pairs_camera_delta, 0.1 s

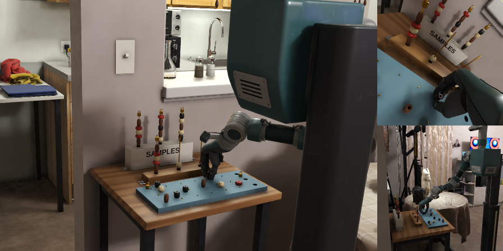R 68 159 1479, -7 95 31, -49 -30 82, 8, tips 15 34 125, 24 58 125, 7 57 126, -10 40 66, -21 39 60. Base. Camera 574, 5 -96 -26

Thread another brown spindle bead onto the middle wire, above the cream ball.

position x=+0 y=-5 z=-2 grip=-8 thumb thumb_x=+1 thumb_y=+7 thumb_z=-2 index index_x=-1 index_y=-4 index_z=-1 middle middle_x=+0 middle_y=-3 middle_z=-1 ring ring_x=+0 ring_y=+0 ring_z=-3 little little_x=+1 little_y=+0 little_z=-3 | base forward=+0 left=+0 turn_left=+0.0
